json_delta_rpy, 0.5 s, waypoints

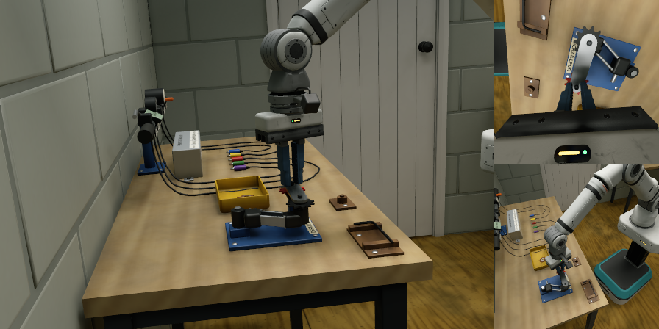R 700 0 87, 1 0 -100, 100 5 1, 14. Camera 1099 828 352, -35 -91 -25, -93 37 -7

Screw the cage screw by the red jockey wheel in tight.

{"arm": {"position": {"x": -0.2, "y": -0.1, "z": 0.2}, "rotation": {"roll": -0.2, "pitch": 0.1, "yaw": 63.0}}}
